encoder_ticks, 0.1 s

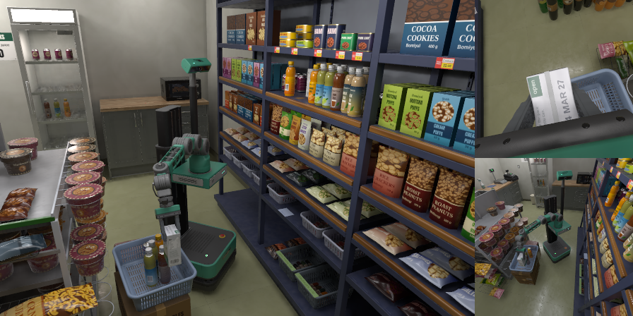R joints 79 63 4 38 -25 49 -14, 306 -721 813, 34 -31 -89, -67 -74 0, 57. Torso joints 421. Camera 1086 -1813 1698, -36 87 -35, 92 38 1
2948,2763,2097,2485,1765,2606,1884,57,421

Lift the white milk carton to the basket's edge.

2999,2659,2111,2556,1727,2634,1885,54,422
